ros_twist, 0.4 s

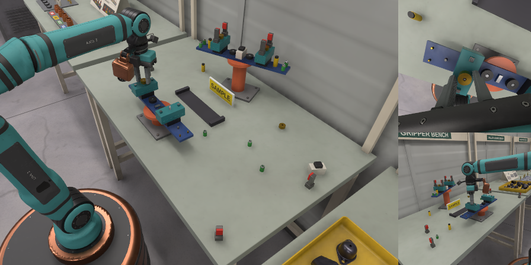R 461 189 155, 0 0 -100, 68 -73 0, 32. Base. Camera 221 -806 787, 32 67 -67, 90 -44 0

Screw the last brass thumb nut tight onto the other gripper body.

twist: {linear: {x: 0.006, y: -0.004, z: 0.035}, angular: {x: 0.00, y: 0.00, z: 0.02}}
gripper: {position: 0.032}
cmd_vel: {linear: {x: 0.000, y: 0.000}, angular: {z: 0.000}}
